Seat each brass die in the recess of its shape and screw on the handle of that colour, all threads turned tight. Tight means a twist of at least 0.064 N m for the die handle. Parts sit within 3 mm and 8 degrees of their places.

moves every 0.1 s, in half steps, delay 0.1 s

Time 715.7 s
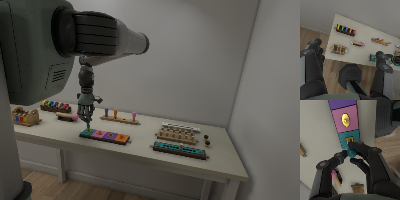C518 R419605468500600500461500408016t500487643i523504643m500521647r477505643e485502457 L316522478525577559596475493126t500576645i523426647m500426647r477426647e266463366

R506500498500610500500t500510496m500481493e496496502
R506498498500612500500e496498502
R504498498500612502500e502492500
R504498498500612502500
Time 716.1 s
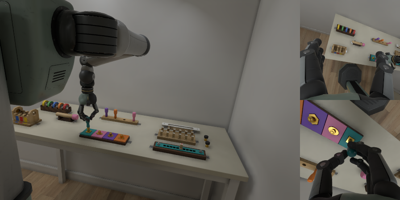C518 R420605468500600500405500467015t500488643i523503643m500521647r477505643e486503457 L316522478525577559596475493126t500576645i523426647m500426647r477426647e266463366

R506498498500608500500e504504498
R506498496500572500500m500480493r500499500
R502498498500528500500t500507498i500504502r500500501
Rt500508497m500480493
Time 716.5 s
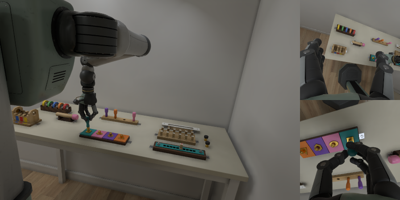C518 R421605468500600500407500536014t500489643i523500642m500521647r477505643e487504457 L316522478525577559596475493126t500576645i523426647m500426647r477426647e266463366

Rm500479492r500499499
Rt500507498i500504502m500483495r500499500
Rt500503499i500501501m500493498
Rt500499500i500501500m500501500r500501501
Rr500502500
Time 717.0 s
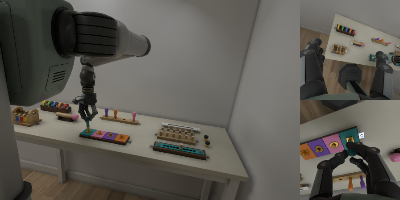C518 R421605469500600500408500538015t500489643i523500642m500521648r477505644e487504457 L316522478525577559596475493126t500576645i523426647m500426647r477426647e266463366

Rt500499500
Ri500502500m500500499r500502500
Rt500497499i500504500m500501499r500504500
Rt500492500i500514503m500505499r500510501
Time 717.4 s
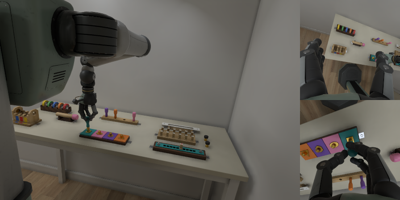C518 R421605469500600500408500539019t500487644i523500641m500524648r477506644e487504457 L316522478525577559596475493126t500576645i523426647m500426647r477426647e266463366

Rt500488501i500519504m500508499r500515502
Rt500489501i500524504r500514502
Rt500492501i500515503m500503500r500510501
Ri500508502m500499500r500506501
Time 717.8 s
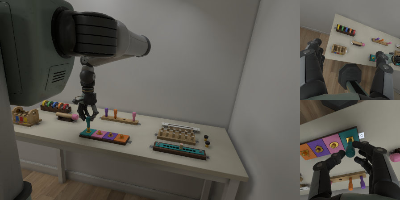C518 R421605468500600500408500539035t500478644i523517645m500530647r477519646e487504457 L316522478525577559596475493126t500576645i523426647m500426647r477426647e266463366

Ri500502501m500497500
Rm500496500
Rm500496500
R502498498m500496500
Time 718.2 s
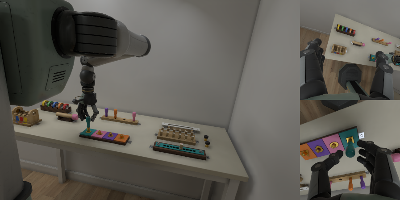C518 R421605469500600499408500539037t500474644i523525646m500529647r477525647e487504457 L316522478525577559596475493126t500576645i523426647m500426647r477426647e266463366

R502494498
R502488496502494500500
R502482496502486500500e498480502
R504468500500472500500
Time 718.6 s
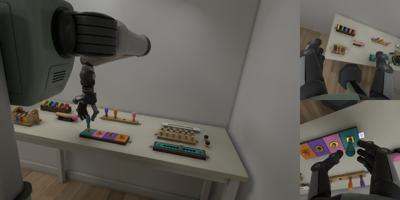C518 R421604468500600500407500537034t500474644i523525646m500525647r477525647e487503457 L316522478525577559596475493126t500576645i523426647m500426647r477426647e266463366

R508454505500456500500
R527458516500448500500
R546474531500446500500
R563494547500448500500
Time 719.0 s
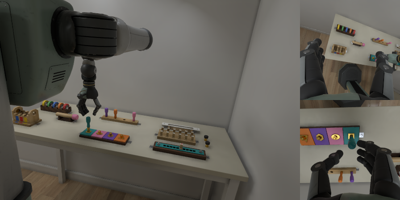C518 R423596470500600500400500508033t500474644i523525646m500525647r477525647e489496456 L316522478525577559596475493126t500576645i523426647m500426647r477426647e266463366

R576504558500446500500
R584510562500446498500e533484484
R584512562500446498500e523484488
R582512564500446500500
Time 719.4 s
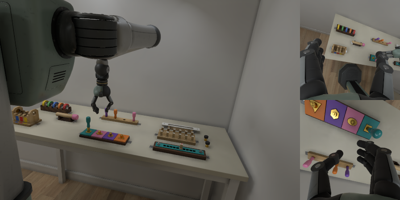C518 R438597482500600500405500469033t500474644i523525646m500525647r477525647e497492452 L316522478525577559596475493126t500576645i523426647m500426647r477426647e266464366

R582510562500446500500
R584510564502446498500
R582512562502446498500
R582514562502444500500
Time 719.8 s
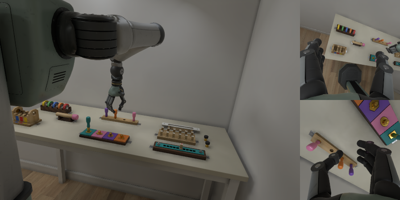C518 R455600497500600500424500435033t500474644i523525646m500525647r477525647e501491450 L316522478525577559596475493126t500576645i523426647m500426647r477426647e266464366

R580512560502444500500e492512505
R574514554500446498500e487522509
R565516547500448498500e485530511
R550514536502458500500e487526507
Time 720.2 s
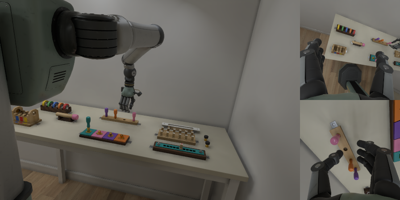C518 R472603510500600499456499410033t500474644i523525646m500525647r477525647e500493451 L316522478525577559596475493126t500576645i523426647m500426647r477426647e266463366

R530508522502470500500e492522505
R516502507
R506500500
hold
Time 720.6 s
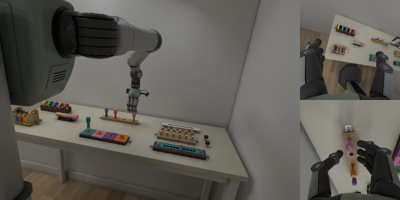C518 R479606516500600500477500403033t500474644i523525646m500525647r477525647e498497452 L316522478525577559596475493126t500576645i523426647m500426647r477426647e266463366

R500498498500498500500
hold
hold
R502506498
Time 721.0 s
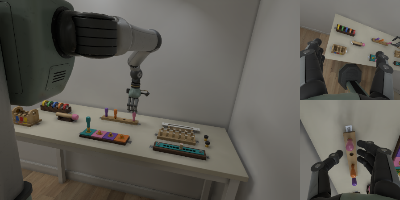C518 R479605516500600500478500402033t500474644i523525646m500525647r477525647e498497452 L316522478525577559596475493126t500576645i523426647m500426647r477426647e266463366

R502514500
R502524502
R502530502t500501500i500499500m500498500r500498500
R500526500t500504500i500495500m500495500r500495500
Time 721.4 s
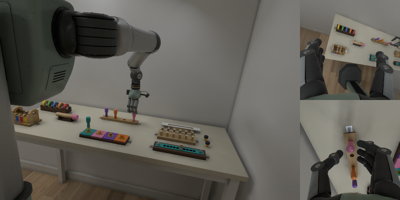C518 R479609517500600500478500402033t500474644i523525646m500525647r477525647e497499453 L316522478525577559596475493126t500576645i523426647m500426647r477426647e266463366

R502518498t500508500i500492500m500492500r500492500
Rt500510500i500489500m500490500
Rt500504500i500495500m500495500r500495500
Rt500499500i500495500m500500499r500495500
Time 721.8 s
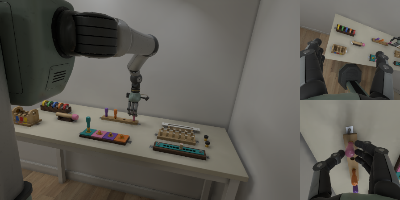C518 R479613517500600500478500402021t500479645i523518647m500518647r477518647e495502453 L316522478525577559596475493126t500576645i523426647m500426647r477426647e266463366

Rt500502500i500500499m500497499r500499500
Rt500506498i500499499m500496498r500499499
Rt500508497i500499499m500495499r500499499
hold
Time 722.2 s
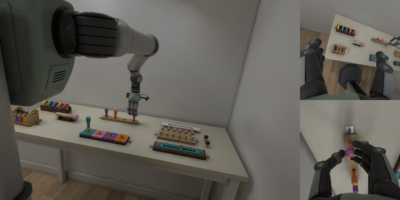C518 R479613517500600500478500402020t500480645i523515646m500518647r477515646e495502453 L316522478525577559596475493126t500576645i523426647m500426647r477426647e266463366

R500492496t500506498i500498500m500493499r500498500
R500482496m500492498
R500468496
R496458494500498500500
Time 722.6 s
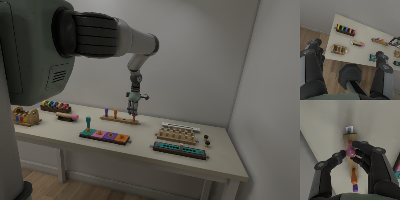C518 R479611517500600500478500402019t500482644i523513646m500519647r477514646e496501453 L316522478525577559596475493126t500576645i523426647m500426647r477426647e266463366

R489454481500490500500i500499500
R478458468500482500500
R469464454500474500500
R462470445500466500500
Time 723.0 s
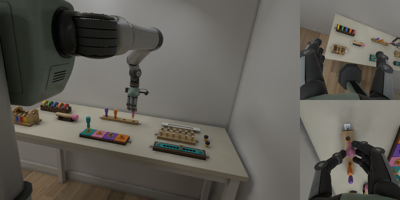C518 R477602513500600500485500401018t500483644i523512646m500519647r477513646e500494451 L316522478525577559596475493126t500576645i523426647m500426647r477426647e266463366

R458482439500464500500
R456490437500464500500e511478491
R456496437500464500500e504480494
R454498437500464500500
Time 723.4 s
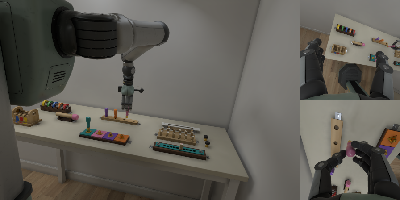C518 R468598501500600501511500401018t500483644i523512646m500519647r477513646e505488448 L316522478525577559596475493126t500576645i523426647m500426647r477426647e266463366

R454500437500466500500
R454500437498464500500
R454498437498464500500
R454498437500464500500
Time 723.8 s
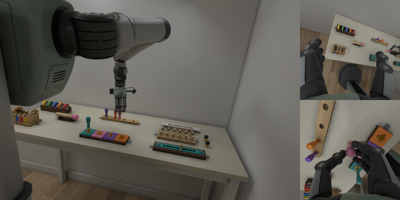C518 R458598487500600500537500407018t500483644i523512646m500519647r477513646e506485447 L316522478525577559596475493126t500576645i523426647m500426647r477426647e266463366

R454502437500466502500t500505499m500491497
R455504435498466502500
R457510435498468500500e473496514
R458512439500470500500e469498516
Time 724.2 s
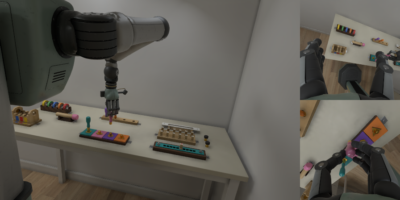C518 R448598474500600500560500420018t500483644i523512646m500519647r477513646e504484448 L316522478525577559596475493126t500576645i523426647m500426647r477426647e266463366

R467510454500478500500e479506513
R480508470500486500500
R491504485
Ri500499500m500490497r500499500
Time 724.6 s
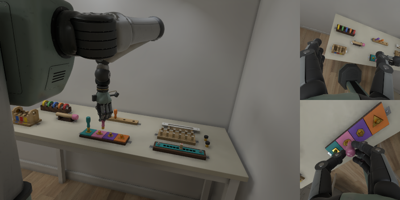C518 R441601464500600500573500432018t500483644i523512646m500519647r477513646e500485450 L315522478525577559596475493126t500576645i523426647m500426647r477426647e266463366

R502498496
hold
hold
R498500500
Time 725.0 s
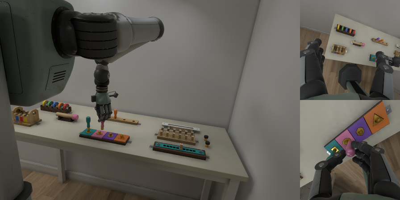C518 R440601463500600500573500432018t500482644i523511646m500518647r477512646e499485450 L316522478525577559596475493126t500576645i523426647m500426647r477426647e266463366

R494500502
R488500503
R484502505
R488504503
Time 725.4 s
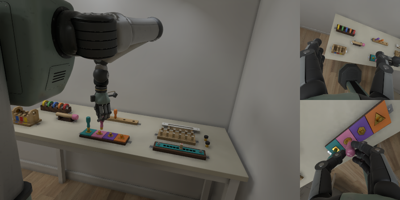C518 R439601464500600500573500432018t500482645i523511646m500518647r477512646e498485451 L316522478525577559596475493126t500576645i523426647m500426647r477426647e266463366

R494506500
R496506496
R498506496
R500508496
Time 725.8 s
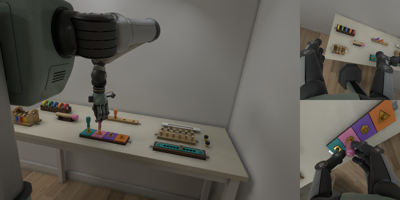C518 R436603464500600500573500432018t500482645i523511646m500518647r477512646e495487453 L316522478525577559596475493126t500576645i523426647m500426647r477426647e266463366

R500508496
R500506496
R500502496
hold
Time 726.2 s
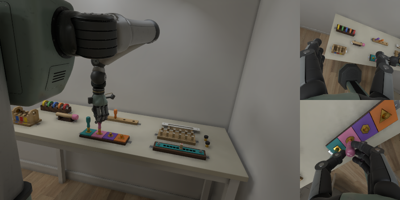C518 R436604464500600500573500432018t500482645i523511646m500518647r477512646e495488453 L316522478525577559596475493126t500576645i523426647m500426647r477426647e266463366

R502502496
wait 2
R502498496
R502494496
R500494496
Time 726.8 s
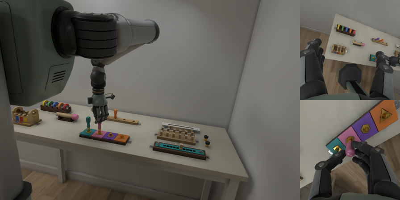C518 R436604464500600500573500432018t500482645i523511646m500518647r477512646e495488453 L316522478525577559596475493126t500576645i523426647m500426647r477426647e266463366

R498492496
hold
hold
hold
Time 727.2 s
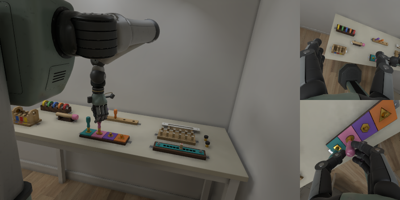C518 R435603463500600500573500432018t500482645i523511646m500518647r477512646e495487453 L316522478525577559596475493126t500576645i523426647m500426647r477426647e266463366

R504504498t500510497i500498499m500488496r500497499
R504508500t500513495i500496498m500486495r500495498
R504504500500502500500
R502500498500514500500
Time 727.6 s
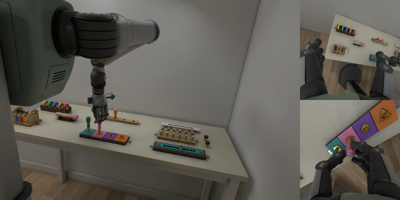C518 R436604464500600500573500432017t500484644i523509644m500518647r477509645e495488453 L316522478525577559596475493126t500576645i523426647m500426647r477426647e266463366

R500500498500552502500t500511496i500499500r500499500
R500500500500590502500t500510496e508518499
R502500502502606500500
R500500502502612500500
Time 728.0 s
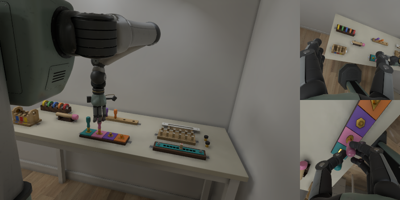C518 R436604464500600500535500406017t500484644i523508644m500519647r477508644e496490453 L316522478525577559596475493126t500576645i523426647m500426647r477426647e266463366

R500500502500614502500t500509497i500501500r500501500e506522498
R502500502500612502500t500508497
R504500502500610502500
R504500500500610502500m500486495
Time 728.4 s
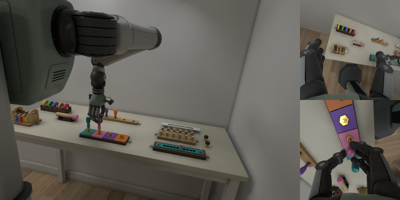C518 R435604465500600500453500411017t500484644i523508644m500519647r477508644e498495452 L316522478525577559596475493126t500576645i523426647m500426647r477426647e266463366

R506500500500612500500e508522499
R506500500500612500500
R506500498500614500500e506520496
R506500498500614502500
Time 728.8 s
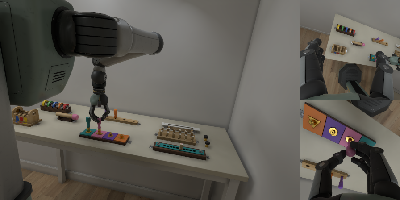C518 R436604465500600500403500474017t500484644i523508644m500519647r477508644e500500451 L316522478525577559596475493126t500576645i523426647m500426647r477426647e266463366

R506502498502612502500e508518495
R506500496502612500500e500502500
R504500494500612500500e498494502
R504500496500612502500
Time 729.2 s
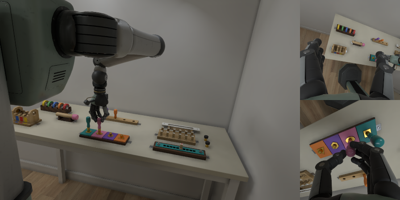C518 R437604465500600500416500555017t500484644i523508644m500518647r477508644e502502450 L316522478525577559596475493126t500576645i523426647m500426647r477426647e266463366

R504500496500612502500e504516496
R504500494500606500500t500510497i500499500m500485495
R502500494500566500500
R502500496500524500500
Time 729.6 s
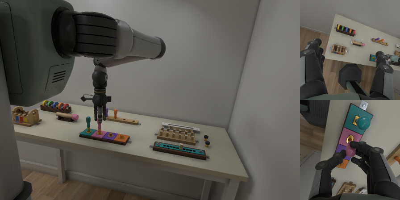C518 R438604465500600500478500598017t500484644i523508644m500518647r477508644e503504449 L316522478525577559596475493126t500576645i523426647m500426647r477426647e266464366

hold
hold
R500500498500500500500t500504498m500493498
R498500496500502500500t500499500m500499500
R498500496i500501500m500501500r500501500
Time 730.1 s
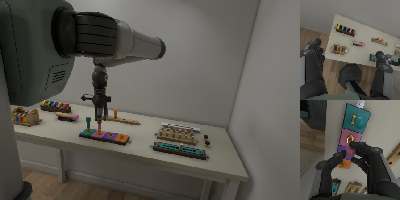C518 R437604465500600500483500599018t500483645i523508644m500519647r477508644e503505449 L316522478525577559596475493126t500576645i523426647m500426647r477426647e266464366

R498500498500490500500
R498498498500452500500t500499500i500502500m500501500r500502500e496486504
R498496498500412500500i500502500r500502500
R500496498500392500500t500495500i500506501m500504500r500506501
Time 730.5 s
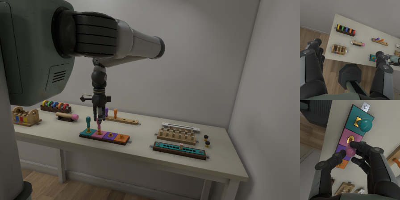C518 R437604464500600500461500592021t500482645i523509644m500521648r477510644e502504450 L316522478525577559596475493126t500576645i523426647m500426647r477426647e266464366

R502498498500388500500t500492500i500511502m500507499r500511502e492480505
R502498500500386500500t500493500i500511502m500505499r500511502
R500498498500388500500t500496500i500509501m500501499
R500500498500388498500t500499500i500505501m500498500
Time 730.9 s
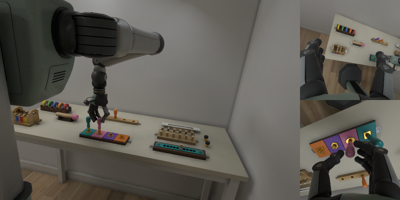C518 R437604465500600500405500532033t500475645i523519646m500526647r477520646e501500451 L316522478525577559596475493126t500576645i523426647m500426647r477426647e266464366

R500500498500388498500r500502500e487476507
R502498498500388500500m500498500
R502498498500386500500i500501500r500501500
R502500498500386500500e490480503
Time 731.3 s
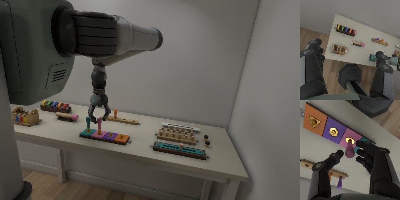C518 R436604464500600500412500452031t500475645i523522647m500524647r477522646e499495452 L316522478525577559596475493126t500576645i523426647m500426647r477426647e266463366

R500498498500386500500
R500498498500390498500
R500498498502388498500e484474505
R500498498502386500500
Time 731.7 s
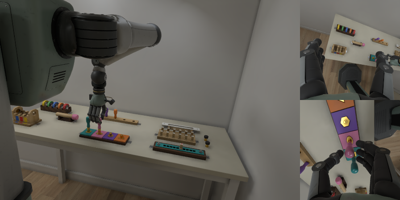C518 R436604464500600500477500403031t500475645i523523646m500524647r477523646e497491452 L316522478525577559596475493126t500576645i523426647m500426647r477426647e266464366

R500498498500386500500
R502498496500388498500e496490502
R502500496500390498500
R502500498500388500500e492494501
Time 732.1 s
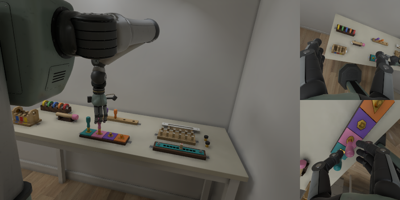C518 R436604464500600500557500418031t500475645i523523646m500524647r477523646e495487453 L316522478525577559596475493126t500576645i523426647m500426647r477426647e266464366

R502500498500388500500e506508498
R502500498500388500500
R504502496500386498500e504506500
R504500498502388498500e502506500
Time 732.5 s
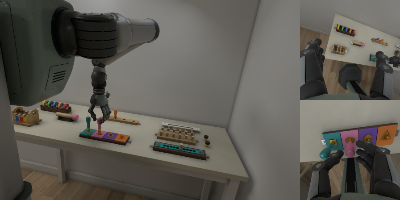C518 R436604464500600500599500488031t500475645i523523646m500524647r477523646e495487453 L316522478525577559596475493126t500576645i523426647m500426647r477426647e266464366

R502500498500390498500
R502498498500388500500e498502500
R502498498500388500500
R502500498500388500500
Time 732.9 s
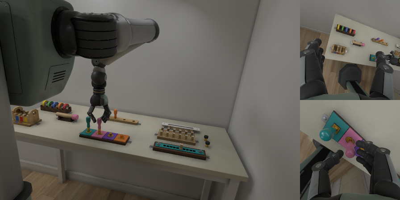C518 R436604464500600500576500565031t500475645i523523646m500524647r477523646e495487453 L316522478525577559596475493126t500576645i523426647m500426647r477426647e266464366

R502498498500396498500t500502500i500499500m500498500r500499500
R500498498500432500500t500505500i500495500m500495500r500496500
R502498498500470500500t500505500m500495500
R502498498500492500500t500505500i500495500m500495500r500495500
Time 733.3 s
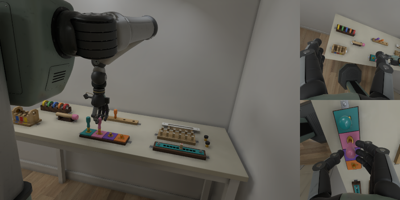C518 R436604464500600499524501597026t500477645i523521646m500521647r477521646e493484453 L316522478525577559596475493126t500576645i523426647m500426647r477426647e266464366

Rt500505500i500495500m500495500r500495500
Rt500505500i500495500m500495500
Rt500505498i500498499m500497499r500499499
Rt500514494i500495498m500491497r500495498
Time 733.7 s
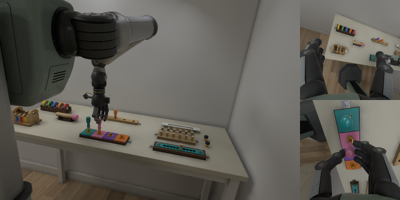C518 R437604464500600499522500597020t500481645i523515646m500518647r477516646e492484453 L316522478525577559596475493126t500576645i523426647m500426647r477426647e266464366

Rt500522489i500491496m500486494r500490496
R502500498t500519491i500492497r500492497
Rt500516493i500494498m500482494r500494498
R500498496500532500500t500512495i500498500m500480493r500498500
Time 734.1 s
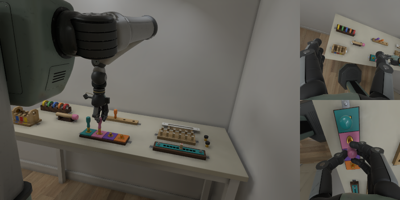C518 R437604464500600500522500597017t500487643i523507643m500522647r477508643e492484453 L316522478525577559596475493126t500576645i523426647m500426647r477426647e266464366

R500498494500578502500t500510496
R498500494500604502500i500501501m500482495r500501501
R500500496500612502500t500509497m500484496
R500500498500612502500t500508497i500502501m500485496e508520499
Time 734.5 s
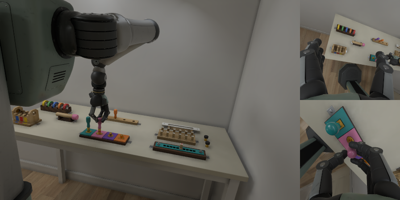C518 R436604464500600500572500570017t500487643i523506643m500522647r477507643e495487453 L316522478525577559596475493126t500576645i523426647m500426647r477426647e266464366

R500500498500614502500t500507497m500486496r500502501
R500500500500614500500t500506498i500502501
R502500500500614502500t500505498i500502501m500487497r500503501
R502500500500612502500m500487496
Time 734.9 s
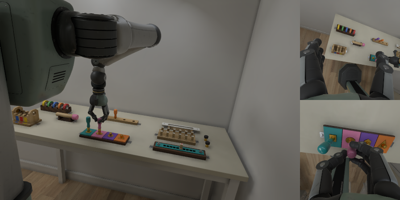C518 R436604464500600500600500493018t500485644i523508644m500521647r477509644e497492452 L316522478525577559596475493126t500576645i523426647m500426647r477426647e266464366

R502500500500612502500t500505498i500502500
R502500500500612500500m500486496e506520498
R502500500500614500500i500501500
R502500498500614502500t500507497
